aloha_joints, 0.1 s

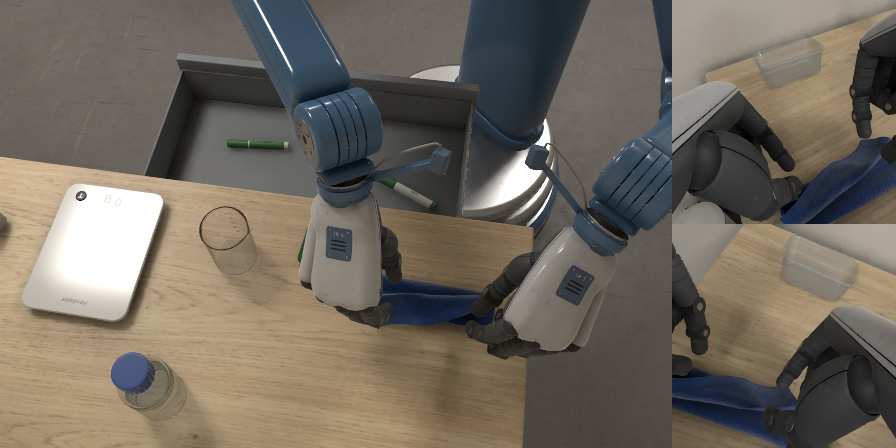R joints 74 -18 -89 61 -115 59 -130, 612 463 965, -30 8 -95, 77 61 -19, 12, tips 22 43 176, 22 91 178, 9 62 104, -14 57 93, -30 55 84. L joints -15 25 38 126 40 -78 32, 534 564 961, 28 -33 -90, -80 -60 -3, 0, tips 21 -52 175, 23 -81 178, 9 -62 104, -14 -57 92, -30 -56 83. Torso joints 467. Camera 822 720 1816, -22 -40 -89, -82 57 -5
[-0.262, 0.441, 0.663, 2.202, 0.699, -1.364, 0.559, 0.00, 0.021, -0.052, 0.175, 0.023, -0.081, 0.178, 0.009, -0.062, 0.104, -0.014, -0.057, 0.092, -0.030, -0.056, 0.083, 1.297, -0.315, -1.560, 1.072, -2.008, 1.038, -2.270, 0.09, 0.022, 0.043, 0.176, 0.022, 0.091, 0.178, 0.009, 0.062, 0.104, -0.014, 0.057, 0.093, -0.030, 0.055, 0.084, 0.467]

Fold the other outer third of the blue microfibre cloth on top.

[-0.287, 0.378, 0.629, 2.272, 0.617, -1.329, 0.584, 0.06, 0.021, -0.045, 0.176, 0.022, -0.087, 0.178, 0.009, -0.062, 0.105, -0.014, -0.057, 0.093, -0.030, -0.056, 0.084, 1.285, -0.254, -1.610, 1.213, -2.175, 0.965, -2.094, 0.11, 0.021, 0.041, 0.176, 0.022, 0.092, 0.178, 0.008, 0.062, 0.105, -0.014, 0.057, 0.094, -0.030, 0.055, 0.084, 0.467]
